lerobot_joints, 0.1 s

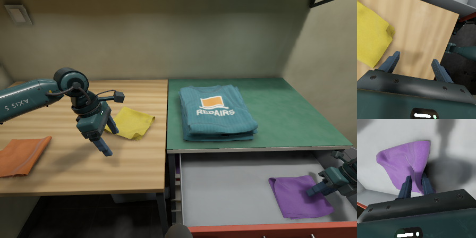R joints 51 65 -80 57 -63 66 -22, 418 -478 699, 0 41 -91, 0 -91 -41, 25. L joints 79 50 -81 95 -88 82 -43, 490 210 893, 0 -22 -98, -100 -6 1, 84. Torso joints 358. Base. Head 0 40. Camera 114 0 1296, 77 0 -64, 0 -100 0
{"right_j1.pos": 50.7, "right_j2.pos": 65.0, "right_j3.pos": -80.5, "right_j4.pos": 57.0, "right_j5.pos": -62.6, "right_j6.pos": 66.1, "right_j7.pos": -22.2, "right_grip.pos": 23, "left_j1.pos": 78.7, "left_j2.pos": 49.7, "left_j3.pos": -81.2, "left_j4.pos": 95.0, "left_j5.pos": -88.5, "left_j6.pos": 81.9, "left_j7.pos": -42.6, "left_grip.pos": 76, "t1.pos": 358.3, "forward.pos": 0.0, "left.pos": 0.0, "turn_left.pos": 0.0, "pan.pos": 0.0, "tilt.pos": 40.0}

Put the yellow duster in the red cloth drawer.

{"right_j1.pos": 51.1, "right_j2.pos": 65.3, "right_j3.pos": -80.7, "right_j4.pos": 57.8, "right_j5.pos": -63.4, "right_j6.pos": 65.8, "right_j7.pos": -21.3, "right_grip.pos": 25, "left_j1.pos": 78.7, "left_j2.pos": 49.7, "left_j3.pos": -81.2, "left_j4.pos": 95.0, "left_j5.pos": -88.5, "left_j6.pos": 81.9, "left_j7.pos": -42.6, "left_grip.pos": 76, "t1.pos": 358.4, "forward.pos": 0.0, "left.pos": 0.1, "turn_left.pos": 0.0, "pan.pos": 0.0, "tilt.pos": 39.9}
